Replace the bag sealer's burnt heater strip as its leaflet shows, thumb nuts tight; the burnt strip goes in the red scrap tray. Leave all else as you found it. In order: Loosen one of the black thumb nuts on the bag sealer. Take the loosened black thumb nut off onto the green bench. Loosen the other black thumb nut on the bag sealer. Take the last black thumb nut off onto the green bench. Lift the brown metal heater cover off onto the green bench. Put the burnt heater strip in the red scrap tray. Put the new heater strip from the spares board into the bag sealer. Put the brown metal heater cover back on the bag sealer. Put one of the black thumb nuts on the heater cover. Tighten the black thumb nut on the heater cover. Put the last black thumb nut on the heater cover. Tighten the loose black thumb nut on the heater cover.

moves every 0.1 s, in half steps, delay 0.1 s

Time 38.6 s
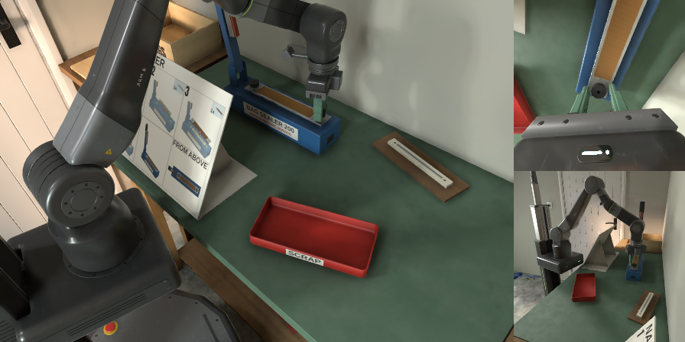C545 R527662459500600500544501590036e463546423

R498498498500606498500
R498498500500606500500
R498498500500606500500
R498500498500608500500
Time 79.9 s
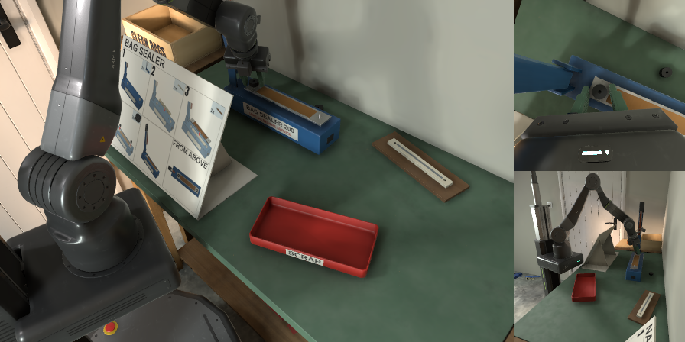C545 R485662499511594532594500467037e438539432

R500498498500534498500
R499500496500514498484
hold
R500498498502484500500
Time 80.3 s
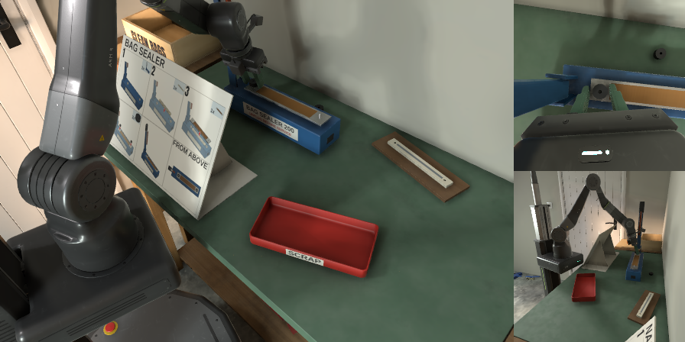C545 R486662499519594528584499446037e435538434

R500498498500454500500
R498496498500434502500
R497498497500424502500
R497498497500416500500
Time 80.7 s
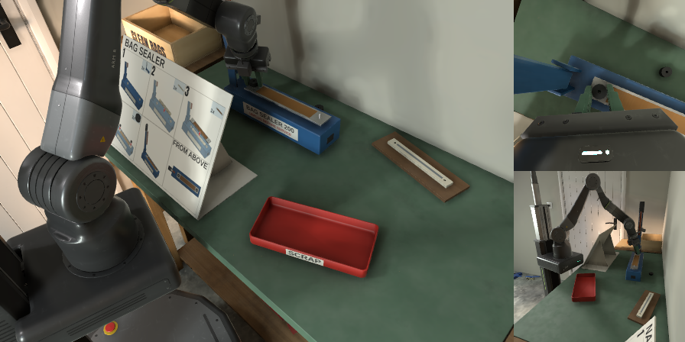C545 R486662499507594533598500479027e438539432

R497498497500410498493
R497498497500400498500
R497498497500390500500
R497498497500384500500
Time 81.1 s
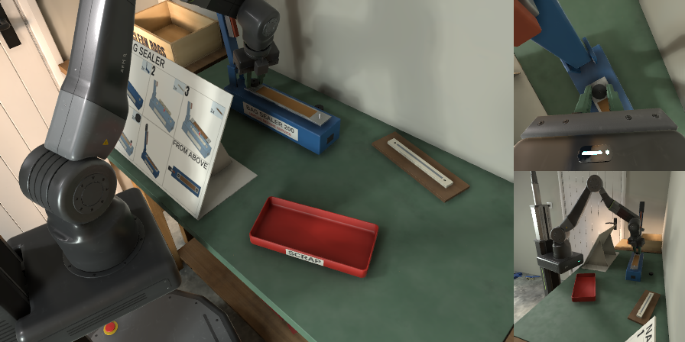C545 R485662499483594530588500548027e445542433

R497498495502384498500
R497498495502416498500
R498498498502460500510
R498498498502486500500
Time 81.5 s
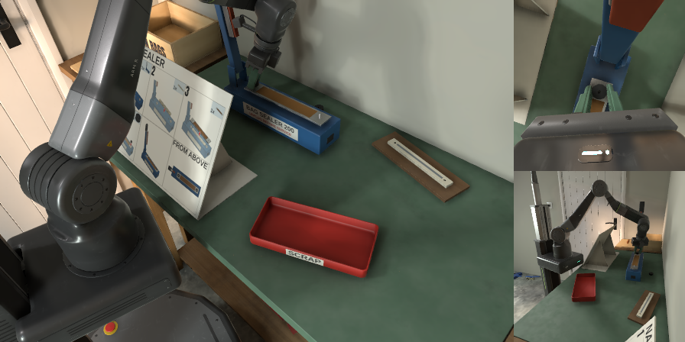C545 R485662498468594512535500594027e451549439

hold
R498498500500534498500
R500498500500584498500
R500496498502612500500
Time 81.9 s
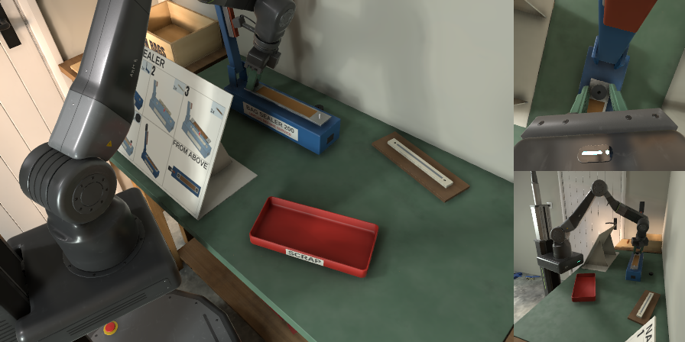C545 R485662499471594516549500587037e450549438

R502496498502618500500
R502498500500612500500
R502498500500602500500
R502498498500594500500
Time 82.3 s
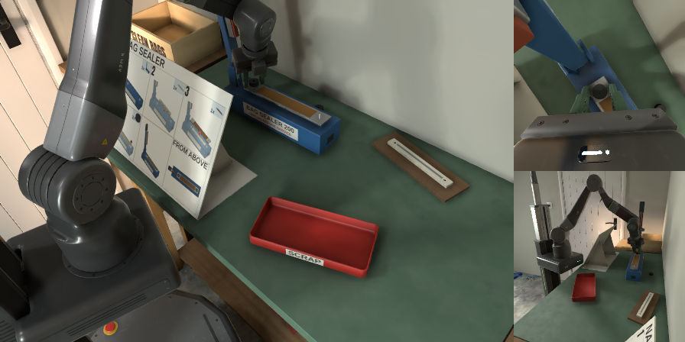C545 R485662499493594533598500521037e444541432

R500498498500584500500
R500498498500576498500
R501498496500570498500
R498498498502548500500
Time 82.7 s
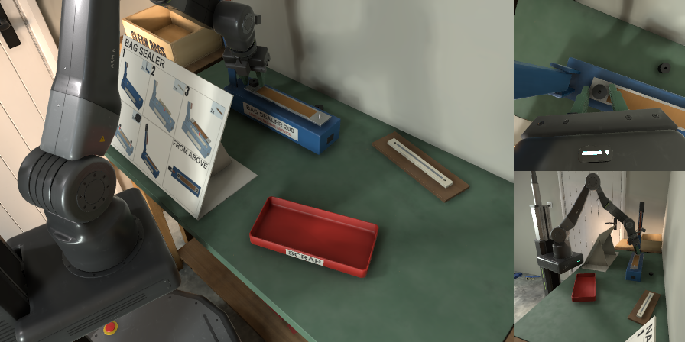C545 R486662499514594531592499461037e437538433

R498498498502522500484
R501500496500508500500
R501498496500498500500
R498498498500468500500
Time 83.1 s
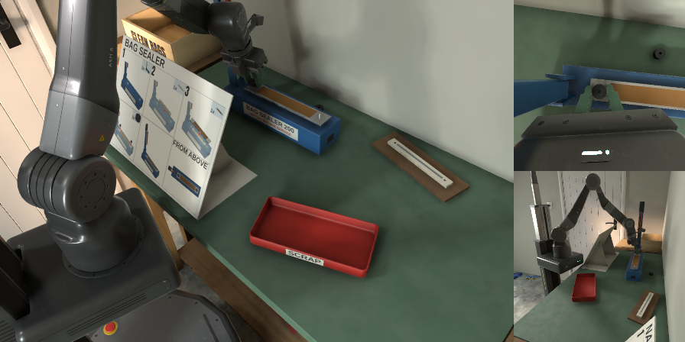C545 R486662499519594529584500446026e435538434

R498498500500440500500
R497498497500426500493
R497498497500418500504
R497498497500412500500
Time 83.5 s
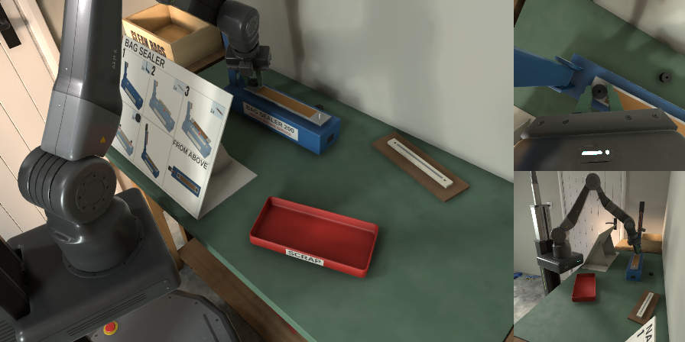C545 R485662499504594534599500488026e439539432

R497498497500404500500
R497498497500394500500
R497498497500386500500
R497498497500382498500
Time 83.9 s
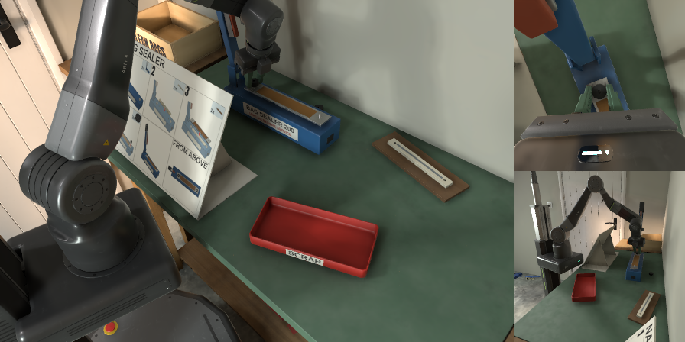C545 R485662499480594527581500559026e446543433

R497498497500398498500
R498498498502442500500
R498498498502478500511
hold
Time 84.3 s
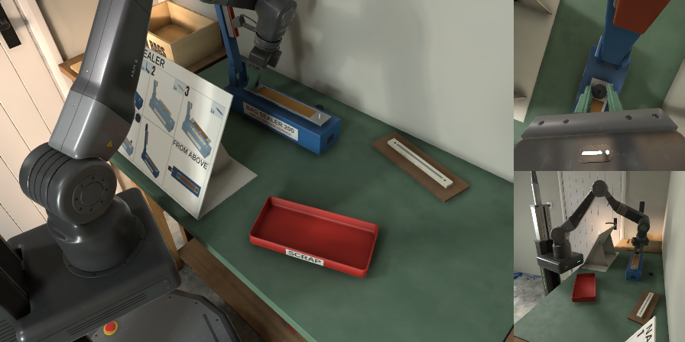C545 R485662498468594512534500594036e451549439

R498500498500516500500
R500500500500564500500
R502498500500602498500
R502496498500616498500
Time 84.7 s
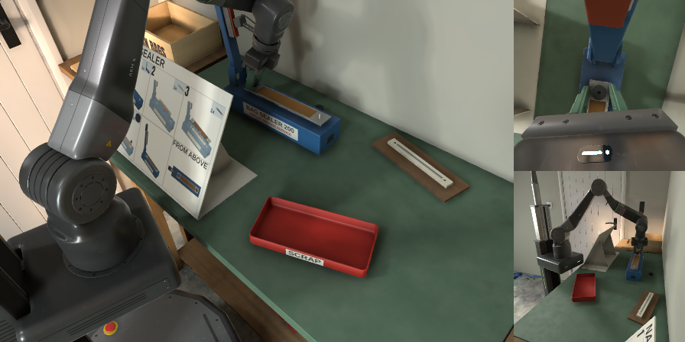C545 R485662499473594520560500580037e450548437

R500496498500614500500
R500498498502606500500
R502498498502598500500
R502498498500590500500
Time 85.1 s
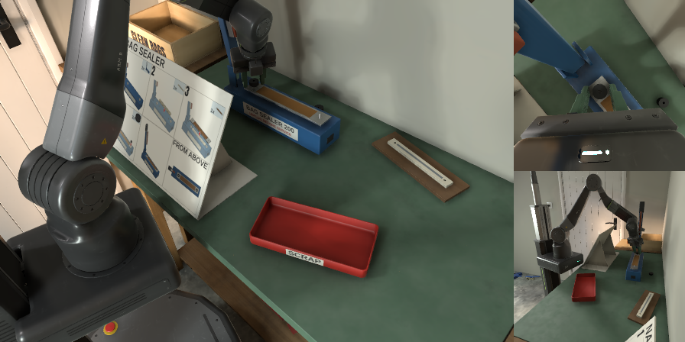C545 R485662499497594534599500510037e443540432

R500498498500582500500
R500498498500576500500
R500498498500556500500
R498498498500528500484
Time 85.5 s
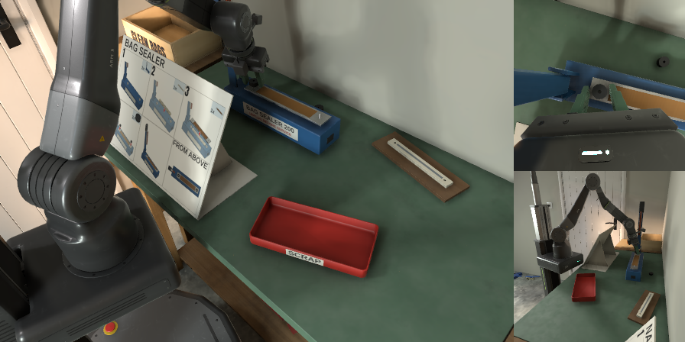C545 R486662499516594530588500453037e436538433

R499500496500510500500
R501498496502504500500
hold
hold
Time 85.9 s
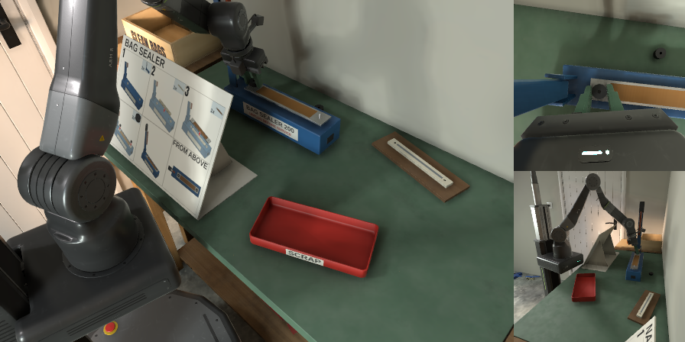C545 R486662499518594529584500446027e435538433

hold
R498498498500500500493
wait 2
R498498500500468500500
R496498499500436500500
R496498499500424498500
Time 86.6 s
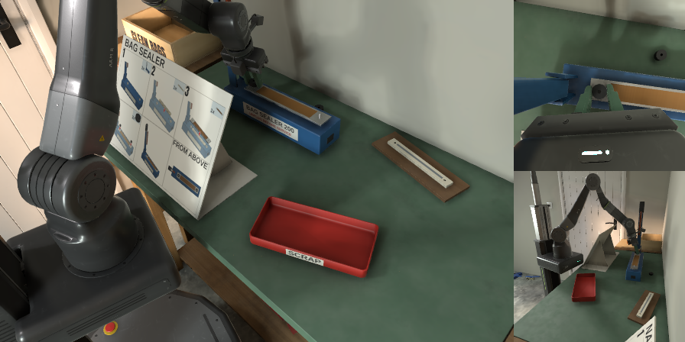C545 R486662499515594530589500454027e436538433

R497498497500420498500
R497498497500414500500
R497498497500404498500
R497498497500394498500
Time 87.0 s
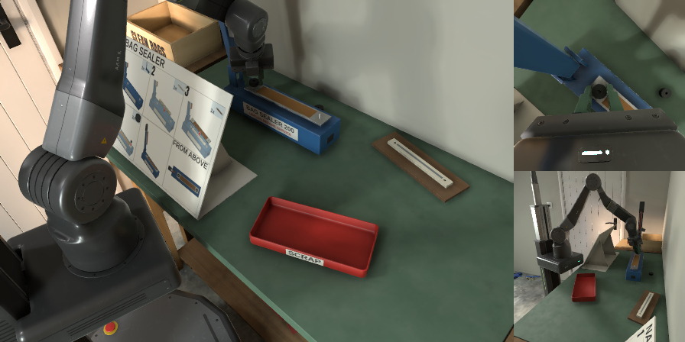C545 R485662499495594534599501513027e442540432

R497498497500386498500
R497498497502382498500
R497498497502398500500
R497498497502442500500
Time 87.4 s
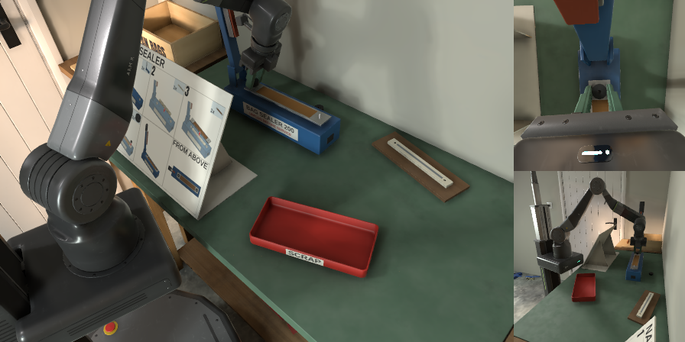C545 R485662498472594519557501582027e450547437

R498498498502478498510
hold
R498498500500516500500
R498498500500564500500
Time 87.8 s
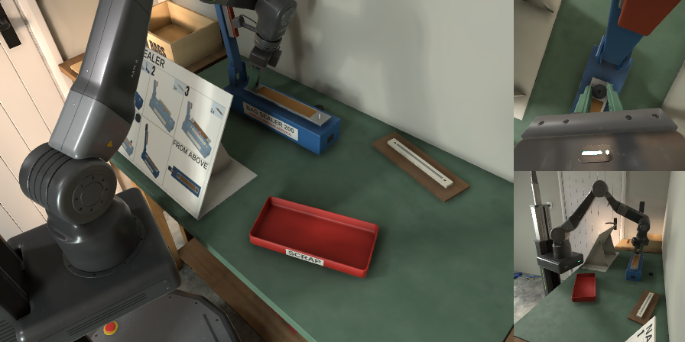C545 R485662498468594511532500595027e451550439

R500498500500604498500
R502496498502618498500
R502498498502614500500
R502498498500606500500
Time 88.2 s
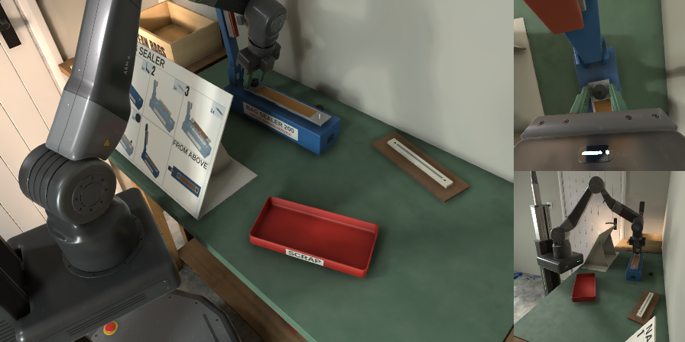C545 R485662499481594528583500556037e447543434

R502498498500598500500
R502498498500588500500
R502498498500580500500
R500498498500576498500
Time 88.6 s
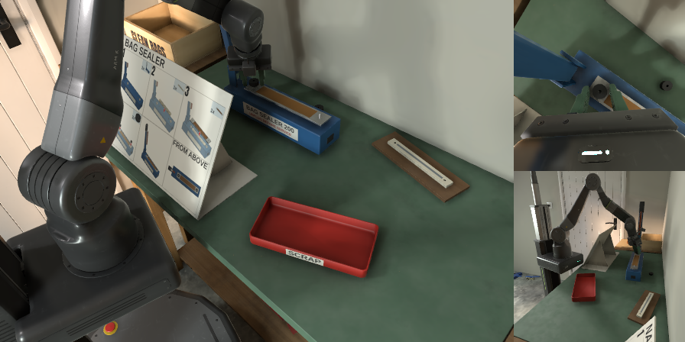C545 R485662499505594533599500486037e439539432

R498498498500556498500
R498498498502530500484
R501500496502512500500
hold
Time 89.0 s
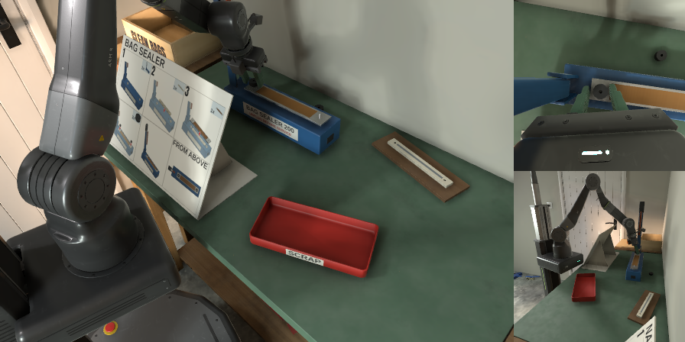C545 R485662499518594529585500447037e435538433

R498498498500478500500
R498498498500446500500
R497498497500428500500
R497498497500420500500
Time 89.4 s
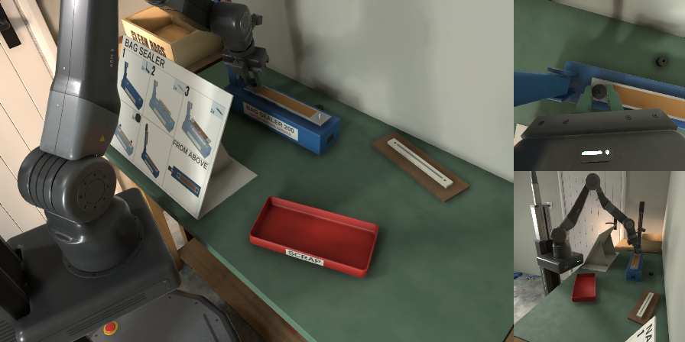C545 R486662499513594532593500463027e437538433

R497498497500414500493
R497498497500408500504
R497498497500398498500
R497498497500388498500
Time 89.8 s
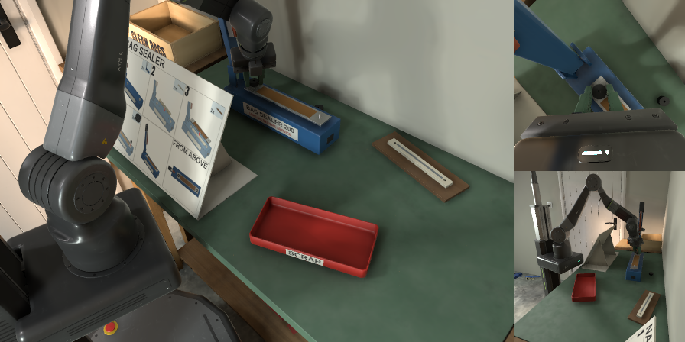C545 R485662499491594533597500526026e444541432

R497498497500382498500
R497498495500390498500
R497498497502428498500
R498498498502470500510
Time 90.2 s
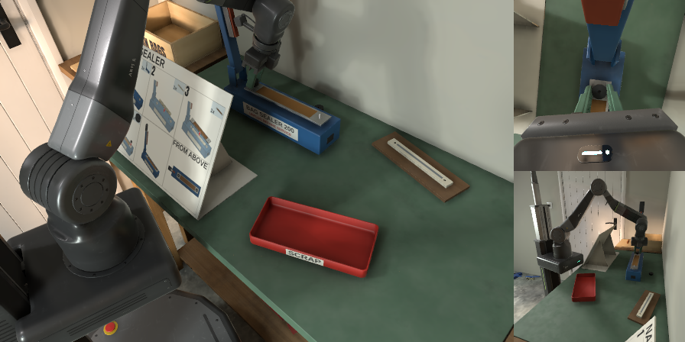C545 R485662498469594515545501589027e450548438

R498498498502492500500
R500500498500506498500
R500500498500548498500
R500498500500594500500
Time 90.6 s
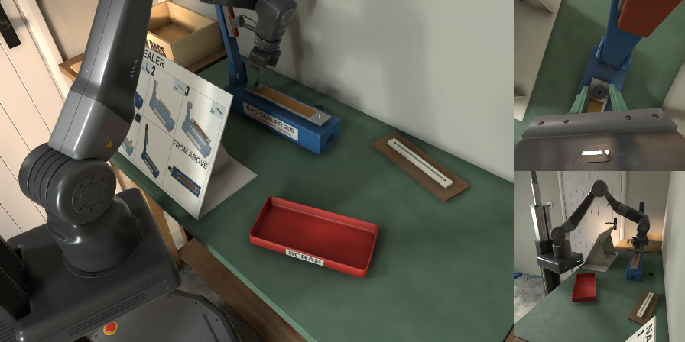C545 R484662498468594512534500594037e451549439

R502496498500616500500
R502496498500616500500
R500498500502608500500
R500498498500600500500
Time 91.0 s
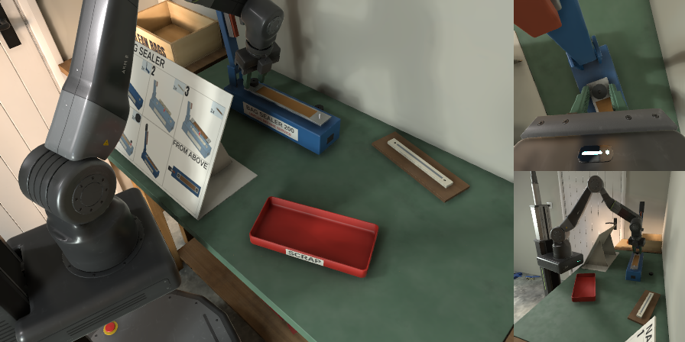C545 R485662499485594530590500543037e445542433

R502498498500592500500
R502498498500582498500
R500498498500578500500
R498498498502564500500
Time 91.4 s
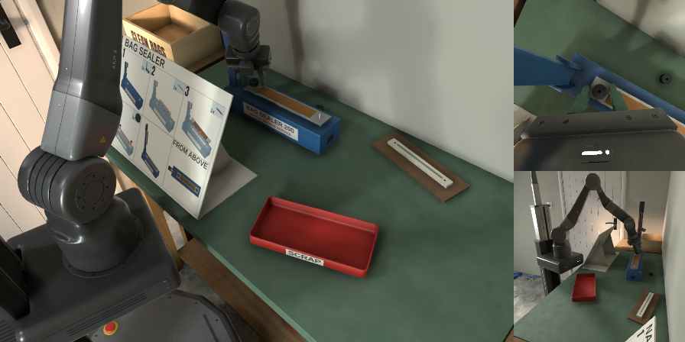C545 R486662499508594533597500476037e438538432

R498498498502538500500
R501498496500516500484
hold
R498498498500486500500
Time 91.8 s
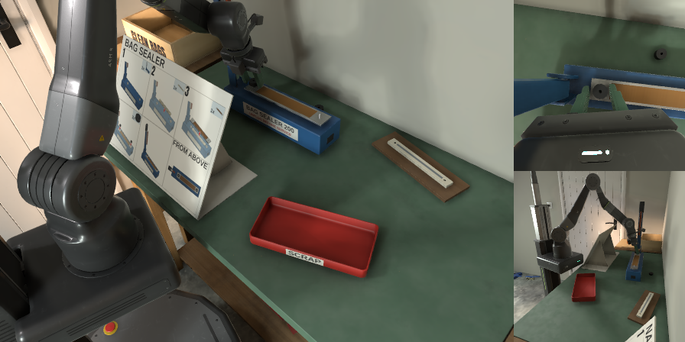C545 R486662499518594529584500446037e435538433

R498498498500456500500
R498498500500434500500
R496496499500422500500
R496496499500414500493
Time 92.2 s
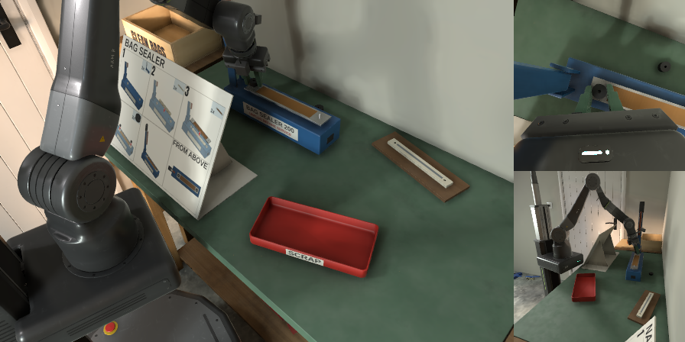C545 R486662499509594532596500472026e438538432

R497496497502410498504
R497496497502402498500
R497494497500390500500
R497494497500384500500
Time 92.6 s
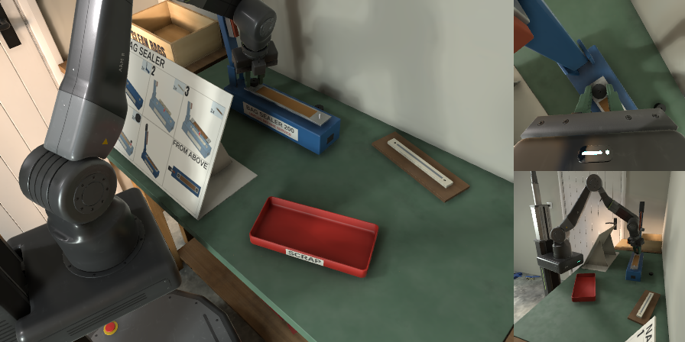C545 R485662499487594531592500539026e445541432

R497496497500384500500
R498498498502414500500
R498500498502458500500
hold
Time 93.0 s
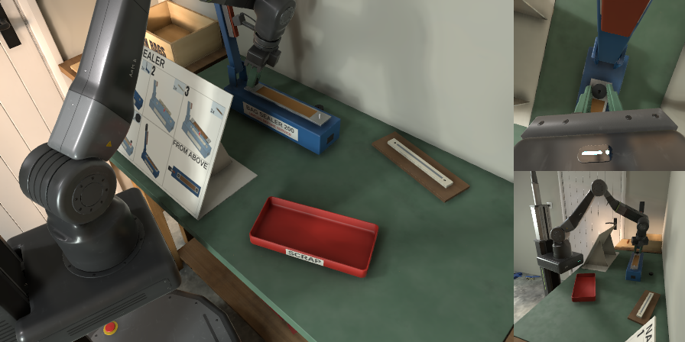C545 R485661498468594512538501593026e450549438

R498498498500498500500
hold
hold
R502480498
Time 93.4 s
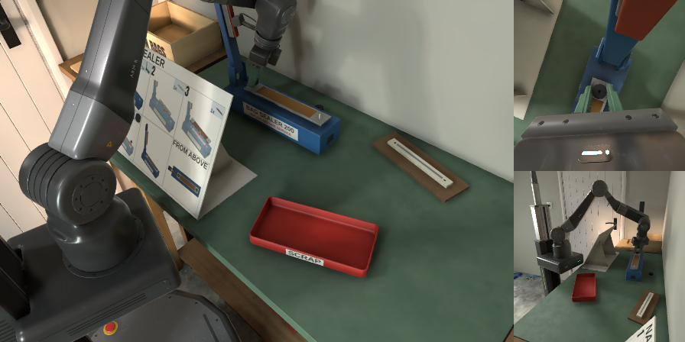C545 R485661498467594511532500595026e451549439

R512464503500504500500
R542480515500510498500
R574512528502516500500
R589538533502518500500
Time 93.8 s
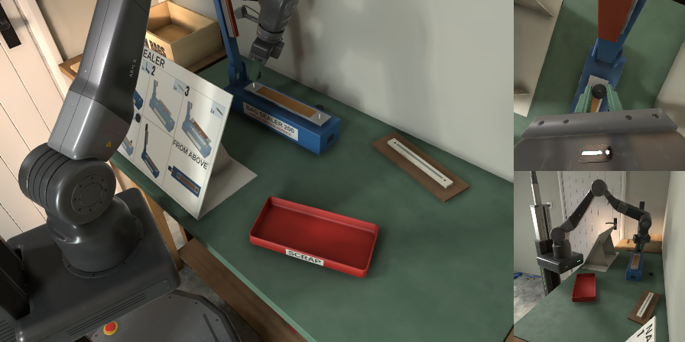C545 R489657500469594512536500593026e452550438

R585550533500518500500
R572564528500518498500
R557576520502518498500
R536572512502516498500
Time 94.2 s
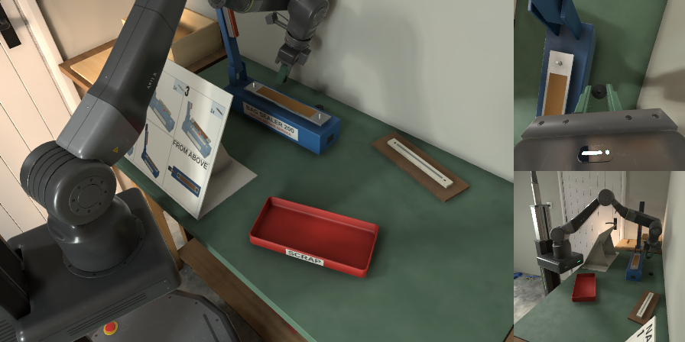C545 R507668507470594516548501588026e464565445

R517562506500512498500
R504544501
R500530498
R500514498
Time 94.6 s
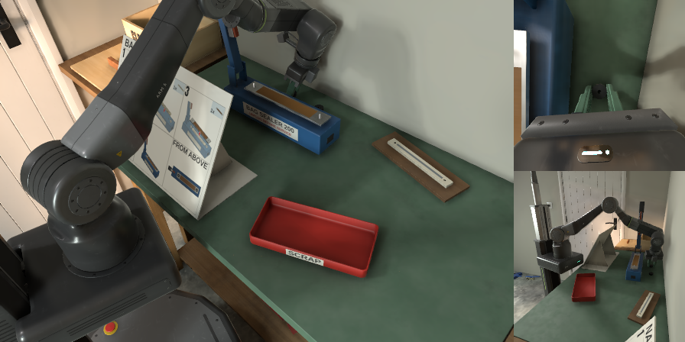C545 R512681509472594518555500584026e468574448

hold
R498498498
hold
R498498498502500500515
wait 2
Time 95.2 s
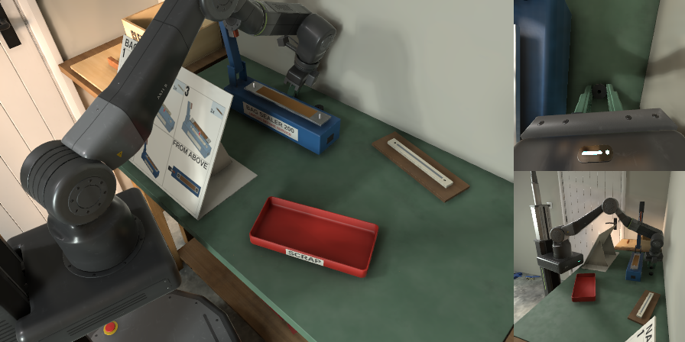C545 R512683509472594519555500584026e469576449

hold
hold
hold
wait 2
R498480498
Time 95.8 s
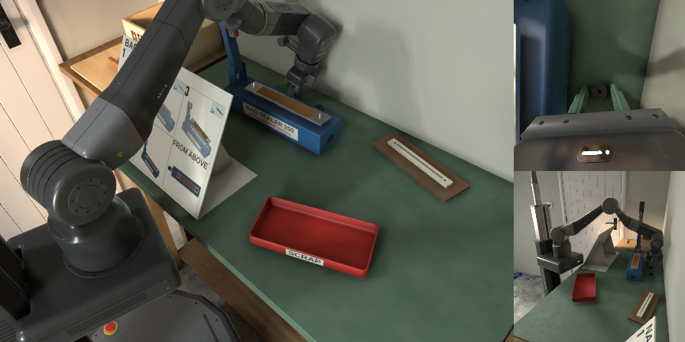C545 R512683509472594519555499584041e469575449

R501458496498502498521
R503434488493506492500
R503420476488510487500
R504422452485510483500
